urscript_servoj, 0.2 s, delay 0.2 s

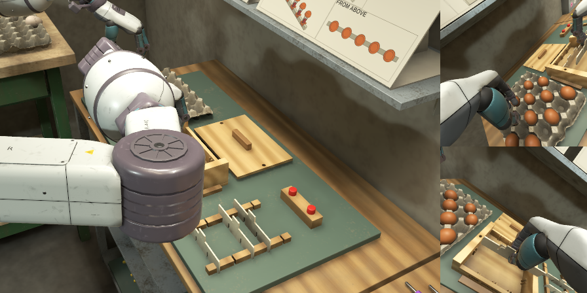R joints 116 38 -95 118 44 -82 88, 714 -40 141, 7 -1 -100, 100 -6 7, 0, tips 21 50 153, 29 68 155, 6 69 154. L joints 95 60 -61 103 72 -64 13, 781 293 174, 0 0 -100, -89 46 0, 19, tips 21 -39 153, 29 -78 155, 5 -78 154. Torso joints 417. Base. Camera 258 -919 801, 47 66 -58, 83 -56 2
servoj([2.0212, 0.6718, -1.6509, 2.0660, 0.7648, -1.4372, 1.5341]) # right
rq_move(255) # right
set_thumb([0.021, 0.050, 0.153]) # right
set_index([0.029, 0.068, 0.155]) # right
set_middle([0.006, 0.069, 0.154]) # right
servoj([1.6550, 1.0489, -1.0669, 1.7960, 1.2621, -1.1132, 0.2251]) # left
rq_move(215) # left
set_thumb([0.021, -0.039, 0.153]) # left
set_index([0.029, -0.078, 0.155]) # left
set_middle([0.005, -0.078, 0.154]) # left
set_torso([0.417])
set_base([0.000, 0.000, 0.0000])

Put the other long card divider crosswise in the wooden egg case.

servoj([2.0067, 0.6441, -1.6515, 2.0508, 0.7571, -1.4656, 1.5661]) # right
rq_move(254) # right
set_thumb([0.023, 0.065, 0.147]) # right
set_index([0.030, 0.058, 0.151]) # right
set_middle([0.006, 0.064, 0.152]) # right
servoj([1.6498, 1.0495, -1.0685, 1.7941, 1.2620, -1.1078, 0.2234]) # left
rq_move(214) # left
set_thumb([0.021, -0.038, 0.153]) # left
set_index([0.029, -0.079, 0.155]) # left
set_torso([0.419])
set_base([0.000, 0.000, 0.0001])
